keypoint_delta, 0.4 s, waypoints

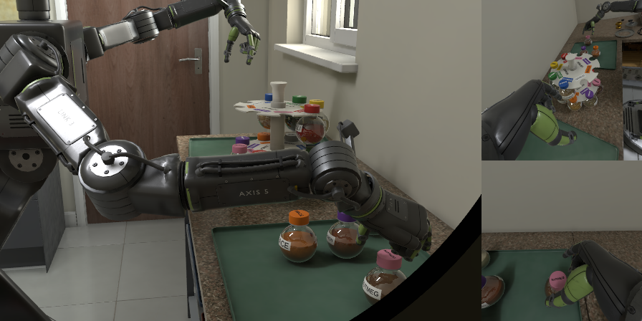R 247 361 739, 10 82 56, 98 1 -18, 59, tips 15 -4 125, 15 97 125, 7 44 74, -10 40 66, -21 39 60. L -8 149 1539, -22 94 -26, -76 0 66, 48, tips 15 -4 124, 15 -89 126, 7 -43 74, -10 -40 66, -22 -39 59. Base. Camera 489, 0 29 96, 100 0 0

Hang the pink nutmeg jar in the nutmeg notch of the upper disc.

R498524502521501495479500503t500516500i500483500m500500499r500500500l501500499 L500500500503500497496500503t500501500i500499500m500500499r500500500l501500499 B500500500
